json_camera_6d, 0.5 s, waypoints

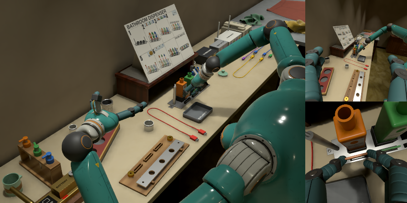R 183 -43 1736, -40 54 74, 74 -29 61, 36, tips 0 -27 145, 12 28 147, -12 22 145. L -98 1 1005, 34 -45 83, 94 14 -31, 126, tips 0 75 145, 12 -74 147, -12 -74 147. Base. Camera 969, 0 -84 -54
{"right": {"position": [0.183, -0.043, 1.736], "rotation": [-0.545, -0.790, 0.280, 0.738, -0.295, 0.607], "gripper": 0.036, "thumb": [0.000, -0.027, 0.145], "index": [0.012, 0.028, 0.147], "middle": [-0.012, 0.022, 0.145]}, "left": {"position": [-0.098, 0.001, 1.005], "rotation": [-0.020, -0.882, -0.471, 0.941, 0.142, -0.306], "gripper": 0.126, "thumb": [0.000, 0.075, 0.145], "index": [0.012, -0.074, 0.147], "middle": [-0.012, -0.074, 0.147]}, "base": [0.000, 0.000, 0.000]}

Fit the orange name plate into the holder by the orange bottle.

{"right": {"position": [0.183, -0.038, 1.739], "rotation": [-0.541, -0.792, 0.283, 0.741, -0.291, 0.605], "gripper": 0.021, "thumb": [0.000, -0.023, 0.144], "index": [0.012, 0.020, 0.145], "middle": [-0.012, 0.023, 0.145]}, "left": {"position": [-0.098, 0.002, 1.005], "rotation": [-0.021, -0.882, -0.471, 0.941, 0.142, -0.307], "gripper": 0.126, "thumb": [0.000, 0.075, 0.145], "index": [0.012, -0.074, 0.147], "middle": [-0.012, -0.074, 0.147]}, "base": [0.000, 0.000, 0.000]}
